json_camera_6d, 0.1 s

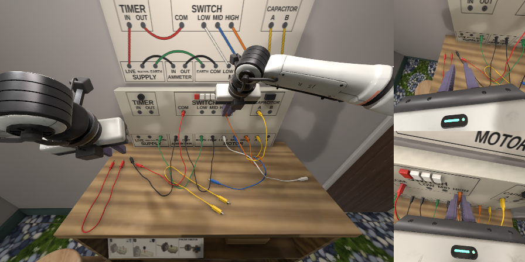R 122 -75 542, 0 27 96, 100 -1 0, 12. L -245 59 396, -20 35 92, 95 -17 26, 27. Base. Head 1 35. Camera 1323, 0 -82 -57
{"right": {"position": [0.122, -0.075, 0.542], "rotation": [-0.008, -0.962, 0.273, 1.000, -0.007, 0.005], "gripper": 0.012}, "left": {"position": [-0.245, 0.059, 0.396], "rotation": [-0.244, -0.923, 0.297, 0.950, -0.166, 0.265], "gripper": 0.027}, "base": [0.000, 0.000, 0.000], "head": [0.016, 0.610]}

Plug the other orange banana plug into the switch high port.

{"right": {"position": [0.122, -0.077, 0.545], "rotation": [-0.007, -0.965, 0.263, 1.000, -0.006, 0.005], "gripper": 0.027}, "left": {"position": [-0.245, 0.059, 0.397], "rotation": [-0.244, -0.923, 0.298, 0.950, -0.166, 0.265], "gripper": 0.027}, "base": [0.000, 0.000, 0.000], "head": [0.015, 0.610]}
